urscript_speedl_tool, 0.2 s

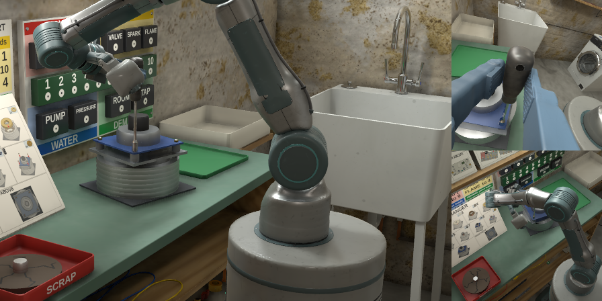R -194 313 1734, 66 35 67, 71 0 -70, 31. Base. Camera 632, 1 27 96, 100 -4 0

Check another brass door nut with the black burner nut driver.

speedl(in_tool([0.041, -0.008, 0.010, 0.16, 0.04, -0.08]), a=5)
rq_move(255)
set_base([0.000, 0.000, 0.00])
